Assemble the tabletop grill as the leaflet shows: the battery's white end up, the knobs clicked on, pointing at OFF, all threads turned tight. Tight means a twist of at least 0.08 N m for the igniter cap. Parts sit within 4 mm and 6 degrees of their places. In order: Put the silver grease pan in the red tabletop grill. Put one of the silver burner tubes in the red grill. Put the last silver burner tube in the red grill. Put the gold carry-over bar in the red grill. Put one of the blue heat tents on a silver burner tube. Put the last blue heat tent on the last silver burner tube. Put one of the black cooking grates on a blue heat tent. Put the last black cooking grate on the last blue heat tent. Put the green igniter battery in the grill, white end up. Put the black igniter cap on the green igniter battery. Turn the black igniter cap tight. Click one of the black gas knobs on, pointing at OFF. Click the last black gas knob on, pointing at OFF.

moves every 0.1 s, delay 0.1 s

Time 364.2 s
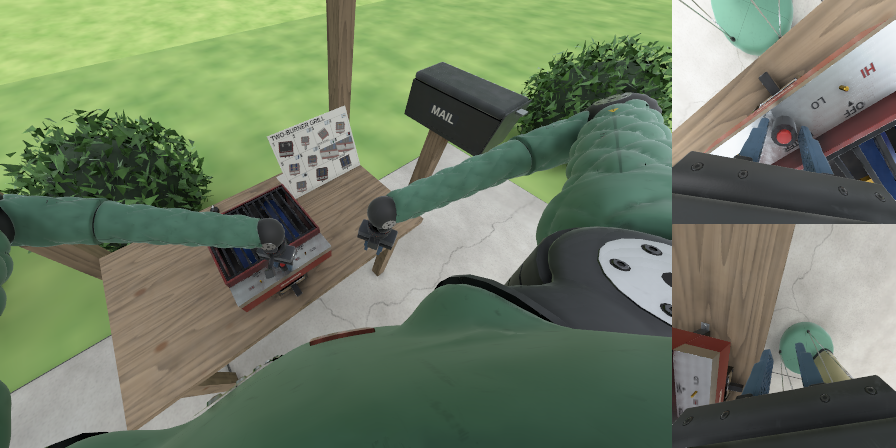C557 R533675338500600500591501459032e646568353 L455688328500600500400500502041e344582295 E479556

L499499499500445500500
L500500499500446500500
L500500499500445500500e498527484
L500499499500446500500
L500499498500445500500
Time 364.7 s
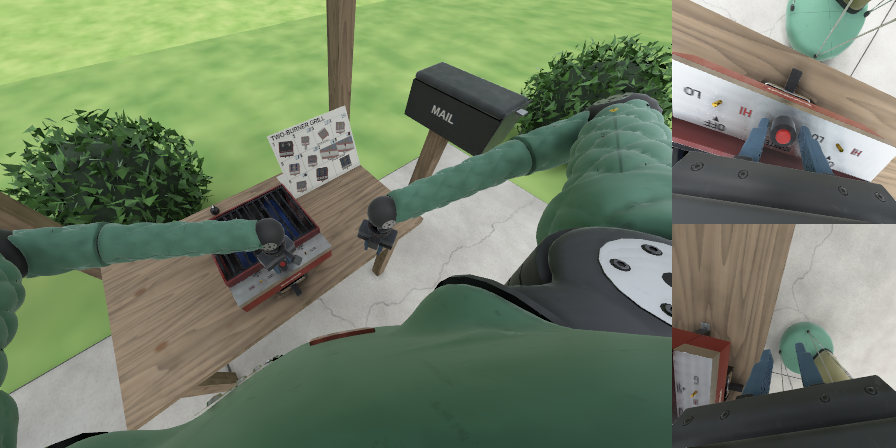C557 R533675338500600500591501459032e646568354 L455687328500600500447500415041e342597286 E479556

L499500498500445500500
L499499498501445500500e502526483
L500499499501445501500
L500499499500445500500
L500500499500444500500e505527483
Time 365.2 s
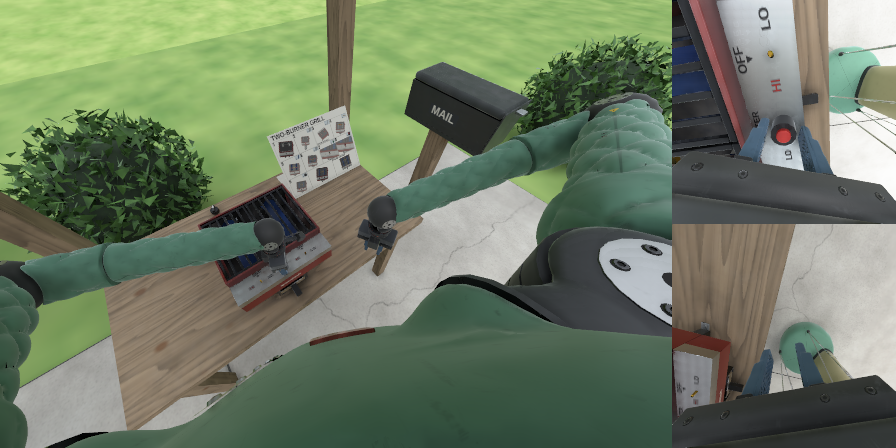C557 R533675338500600500591501459032e646568354 L455687328500600500545500411041e343612275 E479556

L499499499500445500500
L499499499500446500500
L499499498500446500500e508526483
L500499498501445500500
L500499499501446500500
